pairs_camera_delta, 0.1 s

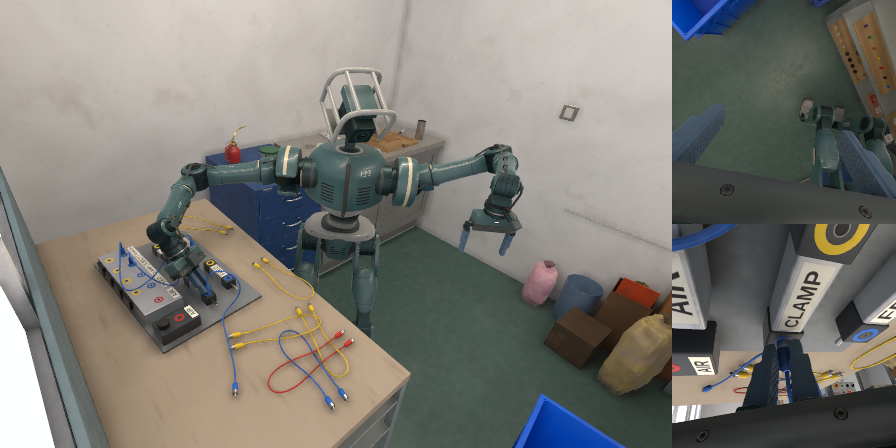R -395 192 1072, 48 83 29, 29 -46 84, 12. L 432 74 1050, -9 85 52, -100 -9 -1, 110. Base. Camera 817, 8 -85 -52

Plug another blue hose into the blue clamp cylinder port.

R: position x=-2 y=+17 z=+11 rotation rx=+1.1 ry=-0.6 rz=+1.2 grip=-12 | L: position x=-2 y=+1 z=-2 rotation rx=+0.2 ry=+0.1 rz=-0.1 | base forward=+0 left=+0 turn_left=+0.0
